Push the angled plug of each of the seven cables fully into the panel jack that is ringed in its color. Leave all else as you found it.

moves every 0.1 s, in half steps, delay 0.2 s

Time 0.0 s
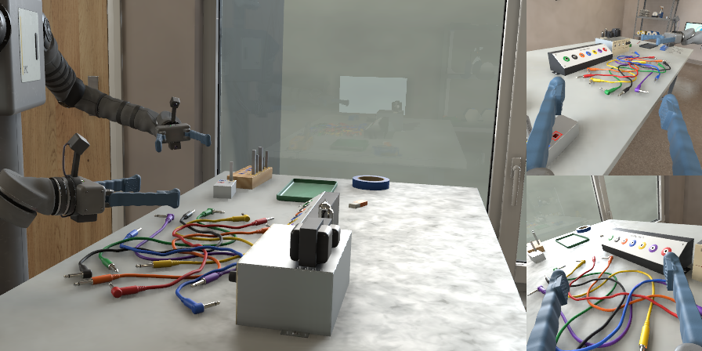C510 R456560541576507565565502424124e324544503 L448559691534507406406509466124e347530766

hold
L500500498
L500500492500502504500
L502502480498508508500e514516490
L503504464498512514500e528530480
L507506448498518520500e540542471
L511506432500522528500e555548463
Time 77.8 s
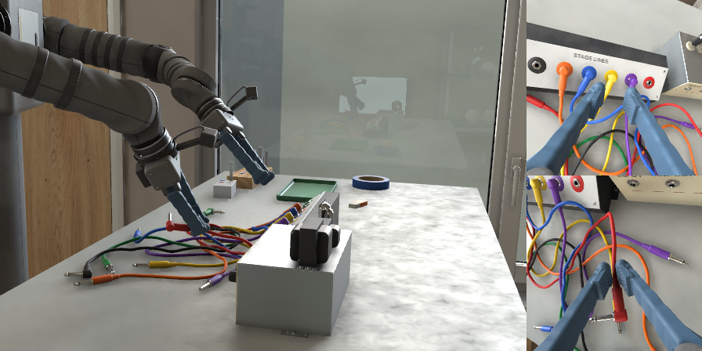C510 R480573530537584539510538408006e383489477 L504559576560568459471471409025e434505680

R573490585530526523500 L460478491462486525500e495528534
R571494585530526525500 L460480489462486525500
R571498585530526525500 L462480489464484525500
R569498585528526524500 L466486487466486525500
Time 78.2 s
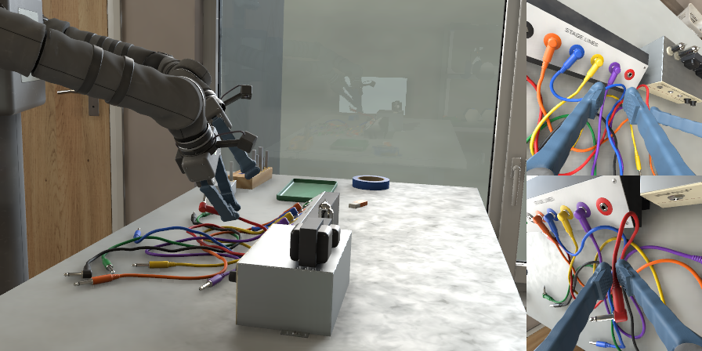C510 R493571545530582549488554417006e401489484 L496555574554566449485447416025e433510687

R561498573524522520500 L480496482472488520500
R549498557520518516500 L494510474480492514500
R531498535514512510500 L506518472488496508500
R514500518 L512518476
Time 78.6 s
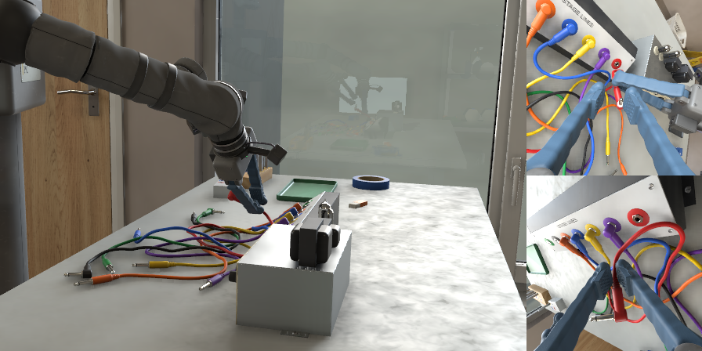C510 R504571559526578557469563429006e414491492 L492554571550563441499432426025e430517688

L510514486
R502500502
hold
hold
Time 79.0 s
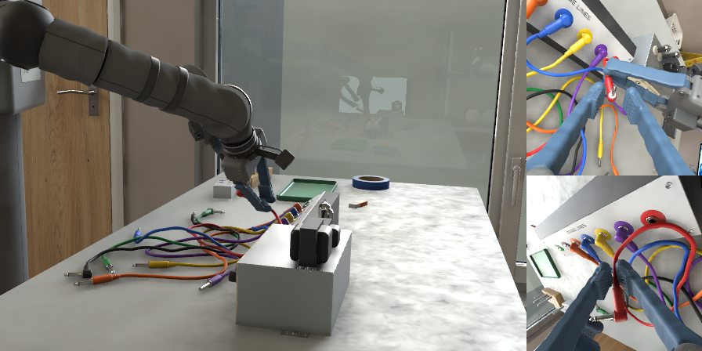C510 R506571561527576559466565432006e415492493 L494557568550563440501430428025e430519685

hold
hold
hold
hold
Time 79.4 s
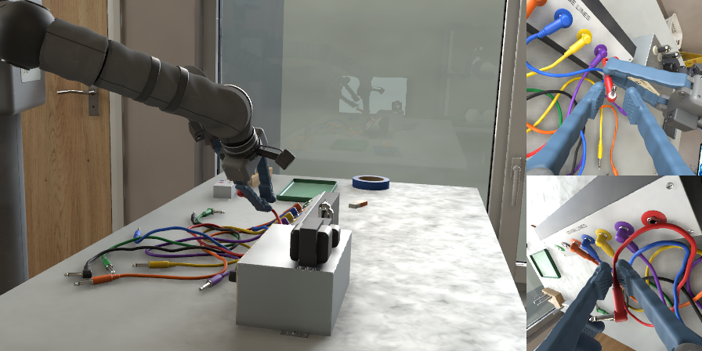C510 R506570561527576559466565432006e416492494 L494557568550562440501430428025e430519685

L502504496
L506508492
L512514486498498498500
L516520482
L514518484
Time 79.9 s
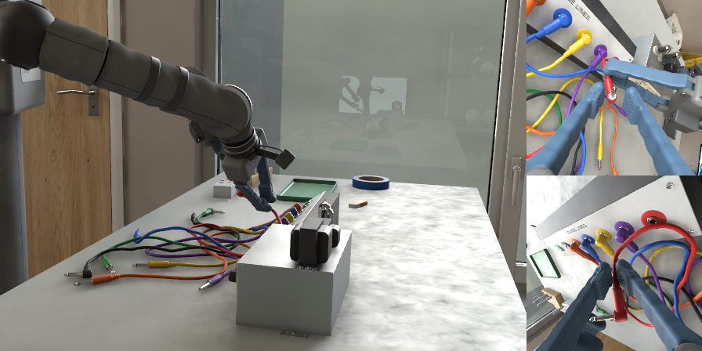C510 R506570561526576559466565432006e416492494 L495558567550562440501430428025e429520683

L508512488
L504506494
hold
hold
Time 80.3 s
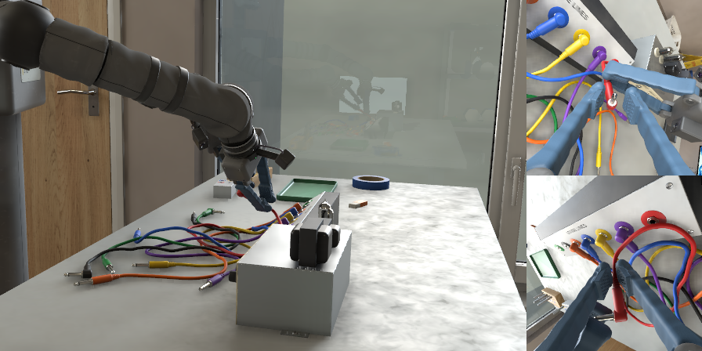C510 R506570561527576559466565432006e416492494 L497560565551562440501430429025e429521680

L500500500500500498475
hold
hold
hold
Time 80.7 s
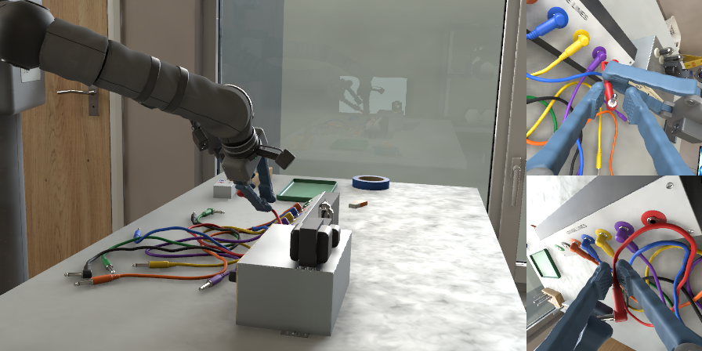C510 R506570561526576559466565432006e416492494 L497561565551561440500430429025e428522680

hold
hold
R500500500500500500513
hold
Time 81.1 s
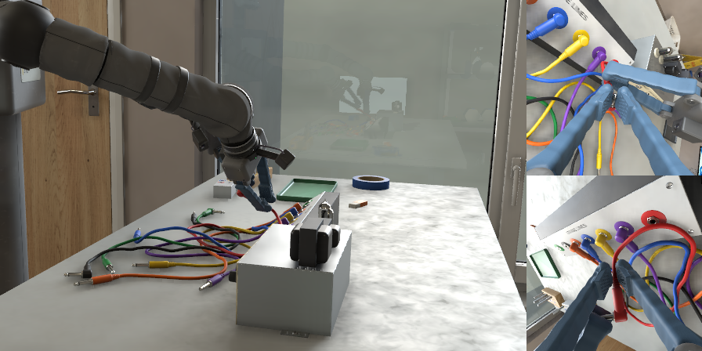C510 R506570561526576559466565432006e416492494 L497561565552561440500430429004e428522680

hold
hold
R500498498
R496490492
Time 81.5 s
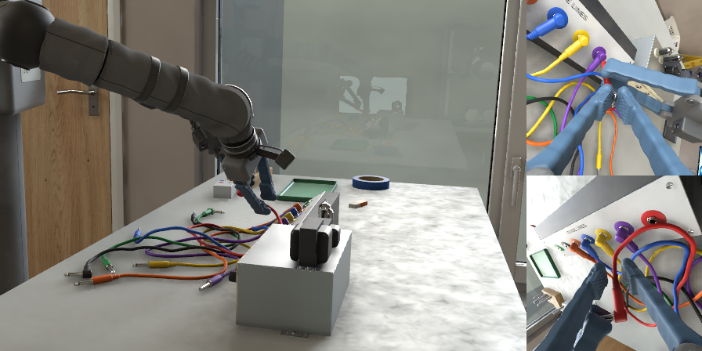C510 R506570561526576559466565432019e416492494 L497561565551561440500430429004e428522680

R492480484
R488470476498500498500 L500500500498500502500
R486466472494498496506 L500500502498498506500
R486478480488492488500 L500502504494496514500
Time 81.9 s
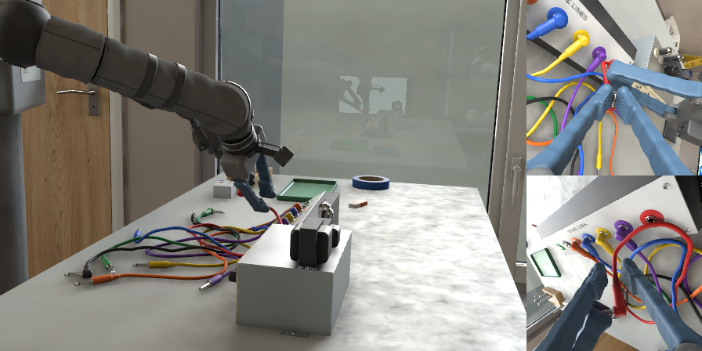C510 R505568559527576559466565431019e413491492 L497561565551561440500429429004e428522680

R484492488482488480500 L500502508492494520500
R484502498476482474500 L500502510488492526500
R484504500473480470500 L500500510489490530500
R486502502473478468500 L500502510487490534500
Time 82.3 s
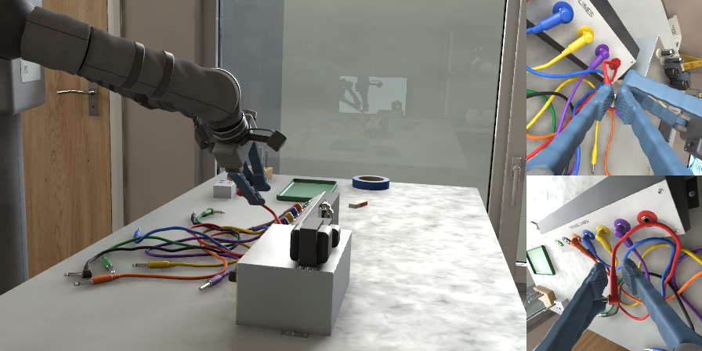C510 R502565556531579553477560424019e409488489 L497561566547563438510427433004e428522680

R486502500475476468500 L500502510487490534500
R486500500477472468500 L500502512487490534500
R486496502479470468500 L500500512487490532500
R486496502479470468500 L500500512487490532500
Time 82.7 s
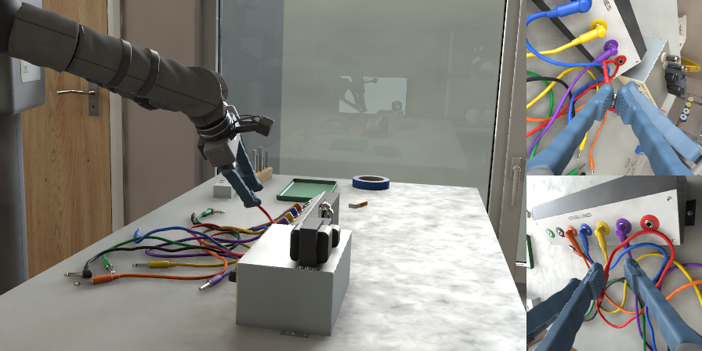C510 R499565556540579546500550413025e405487486 L497561568537566435529425440004e428523681

R486494504481468468500 L498500510487490532500
R486494504485466470500 L500500510487490532500
R488492504487464470500 L500502510489490534500
R488490506489464470500 L500502510489490534500
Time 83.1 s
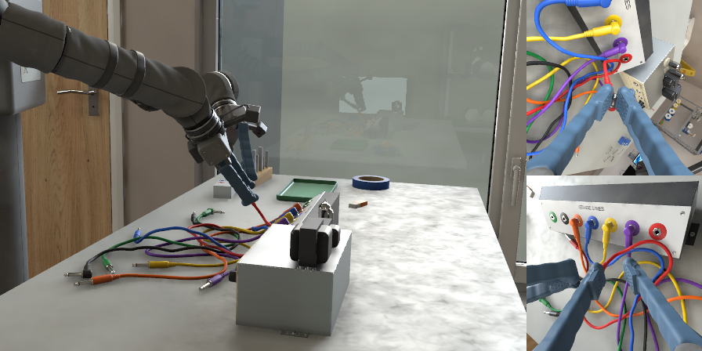C510 R497565556546576546526537411025e401488484 L497561570528567431547428449004e428524681

R490488506492464472500 L498504510487490532500
R490488508496462472500 L498504512487490532500
R492486508498460472500 L500504512487490532500
R492486508500460474500 L500502510487490532500
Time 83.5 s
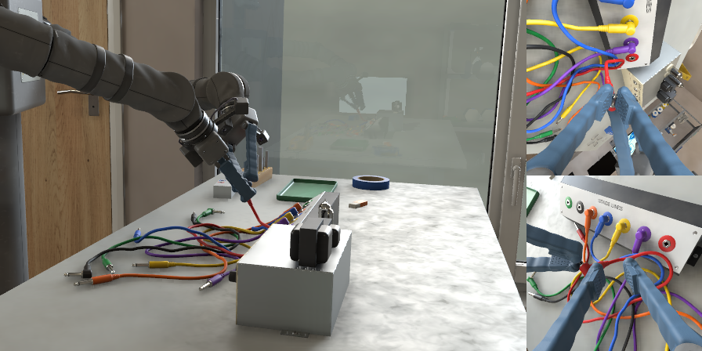C510 R495563558548570552551526418025e397489482 L496562571519566427564435459004e427525680

R492484510502460474500 L500502510487490532500
R492486512504460476500 L500504510487490534500
R492486512506458476500 L500504512487490534500
R494484514508458476500 L500504510487490534500
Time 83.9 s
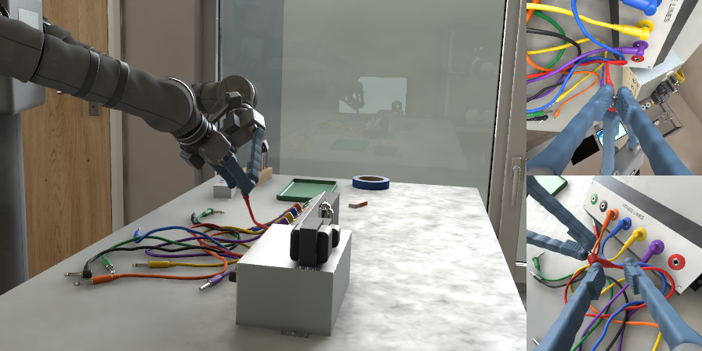C510 R493560559544563564573517434025e395491481 L496562573511562423578446468004e427525679

R496482514512458476500 L500504512487490532500
R498482516514458478500e526516514 L500502510487490532500
R498482518516460480500 L500502510489490532500
R500488526516464482500 L500502508490492528500
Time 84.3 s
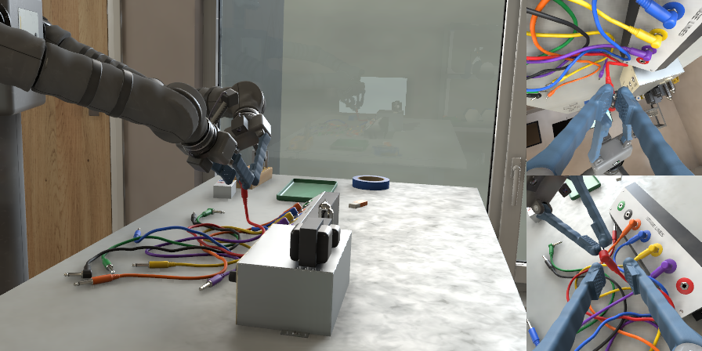C510 R493557562534553578589509455025e397494483 L496563575504557418589461477004e426526678

R503496532514472486500 L500502508492494522500
R505504530510482492500 L500500504494496512500
R506506524
L500500500
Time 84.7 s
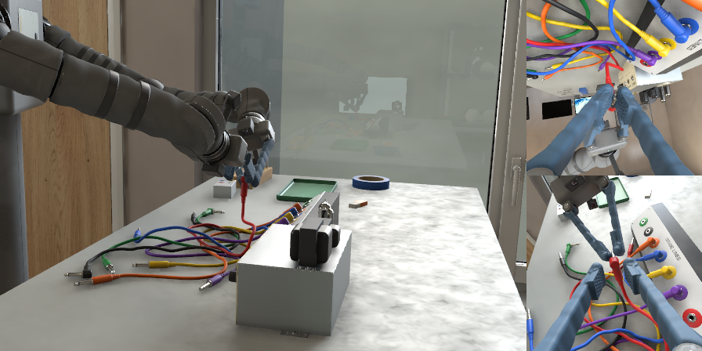C510 R493556566523544587596504472025e403498486 L496563577500552415595473483004e426526677

R502502506
hold
L500500500
hold
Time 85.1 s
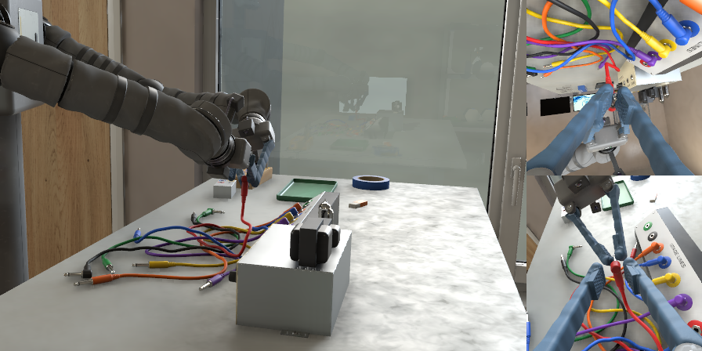C510 R493557568522543588596504474025e405499487 L497563577500552414595474484004e426527677

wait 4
R502504504498500498500
R504506510498498496500
R506510522496496494500
R508514528494494494500
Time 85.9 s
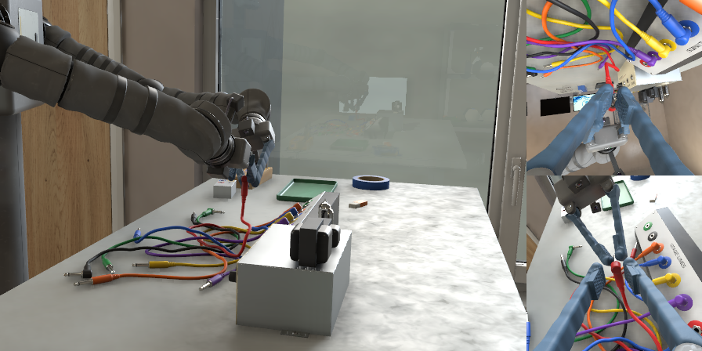C510 R494557569523543587596503473025e405499487 L497563577500552414595473484004e426527677

R508514528494494494500
R506510520496496496500
R502506512498498496500
hold
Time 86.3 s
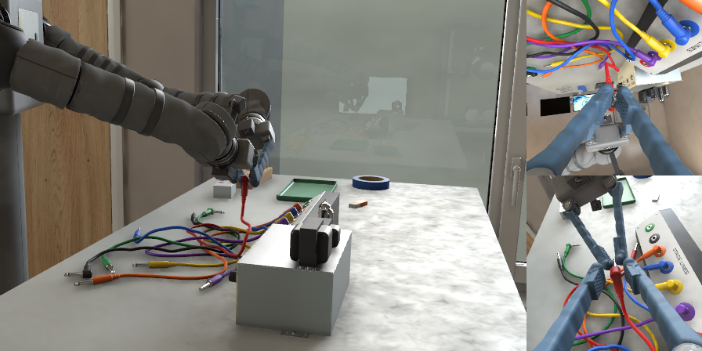C510 R495559573521545587597499477025e408500489 L497563577500552414595473484004e426527677

hold
R500500500500500500475
hold
hold
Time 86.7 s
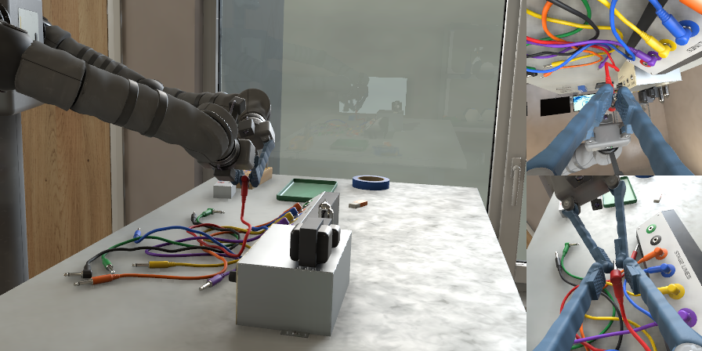C510 R495560574521545587597498477025e408500489 L497563577500552414595473484004e426527677

hold
L500500500500500502513
hold
hold
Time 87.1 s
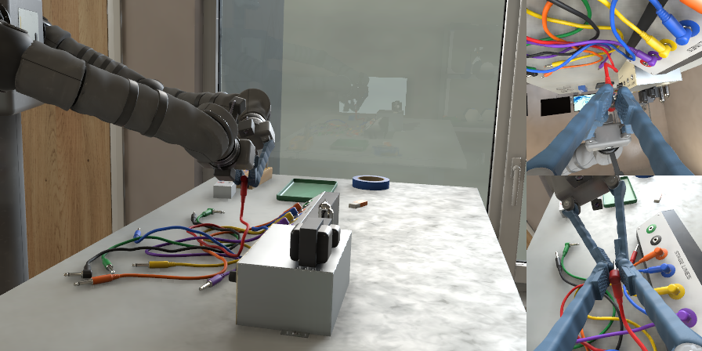C510 R495560574521545587597498478012e408500490 L496563577500552414595473484004e426526677

hold
hold
hold
L500498502
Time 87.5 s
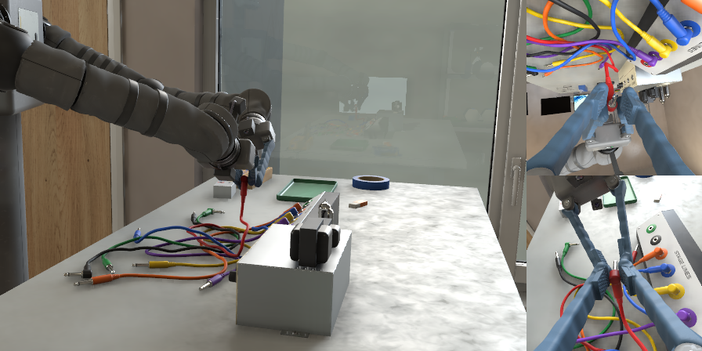C510 R495560574521545587597498477012e408500489 L496563577499552414595474484019e426526677

L500494510
L500488524
R502500498500502500500 L503478546502500496500
R502500498498504502500 L505472570506500492500
R504502494498512506500 L510474590512498482500
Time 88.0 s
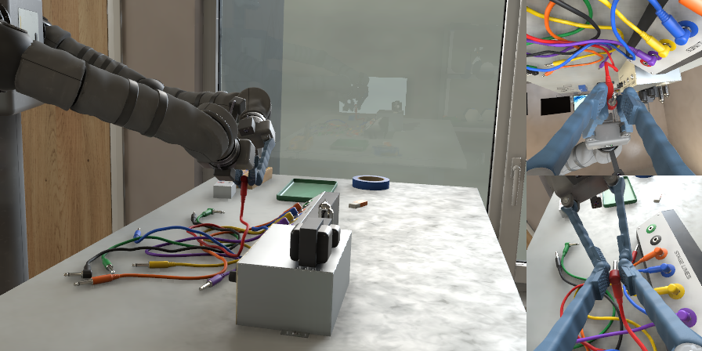C510 R495560574521545587597498477012e408500489 L496561579499552415595474484019e426527681

R506502488496522508500 L512480602518498474500
R510504482494532512500 L514486608521498466500
R512502478492538514500 L514490612523498462500
R514502476490542518500 L516494614525496462500
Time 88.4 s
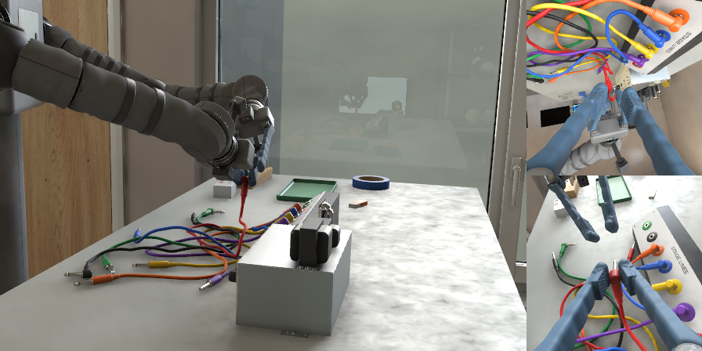C510 R496560573527548584595501469012e406498487 L498557595507558419592464482019e425527698

R512504476490542518500 L516498614525496462500
R512504474490544518500 L516502614525496462500
R512504476490544516500e498450496 L516506614527496462500
R512502476490542516500 L516512610525496462500
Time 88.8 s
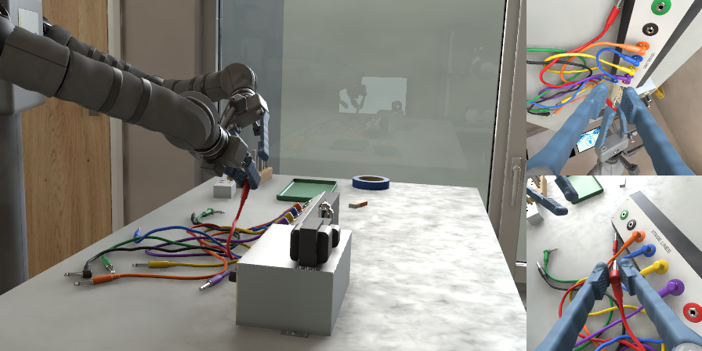C510 R498561568541556572584507446012e402493485 L501556615524566429582447478019e421525716

R512502476490542516500 L516514606525498464500
R512504476492540518500e514454508 L516520606525498464500
R512506476492542518500e510476506 L516520606525496464500
R512508474490542518500e508498504 L514520598521496466500
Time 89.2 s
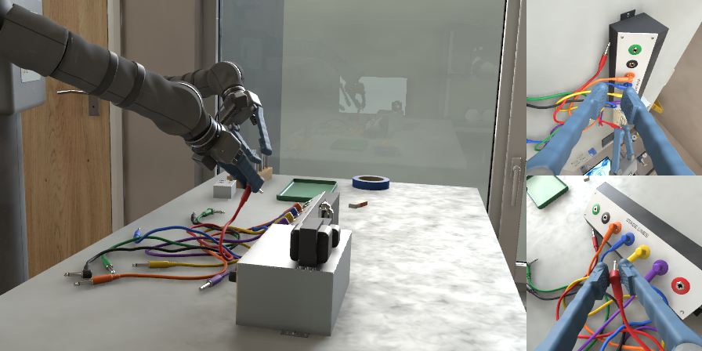C510 R500561564552565556567511426012e404483485 L503558634541569441568433470019e414524730

R512506472490544516500 L511518584520496472500
R513506470490546516500 L509512560514498480500
R512508472490546516500 L507508534508498488500
R514508472488546516500 L502504514504500494500
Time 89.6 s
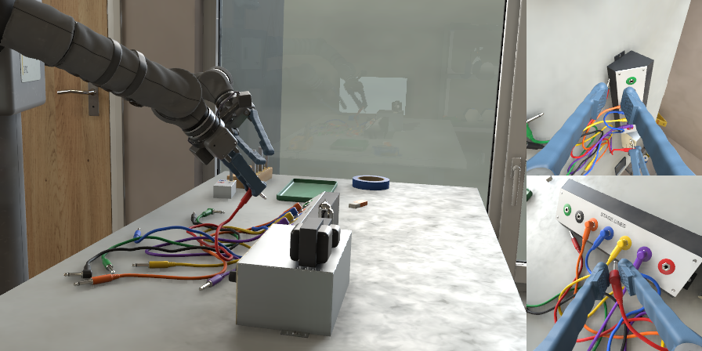C510 R502563560556573539545512412012e405483486 L505561651556567451555426461019e407525740

R512510472488544518500
R510510474490544518500 L500500502
R508512474490544518500
R508512474490544518500e549480537
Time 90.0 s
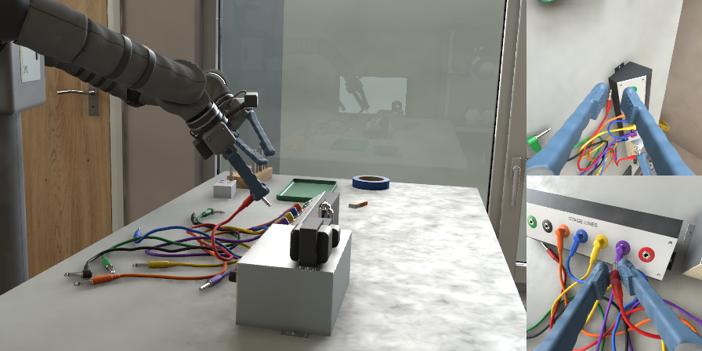C510 R504564555556581519519510402012e411482490 L505562654559566453552425459019e406526741

R508512474488544518500
R510512476488540516500
R512516478490534514500
R512518484494524508500
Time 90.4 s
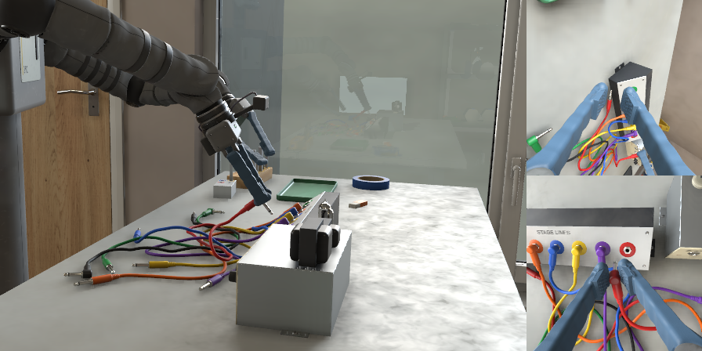C510 R505566550549587500491504400012e419479497 L505562654559566453552425459019e406526741

R512520490496514504500
R508516496498506502500
R506510496
hold
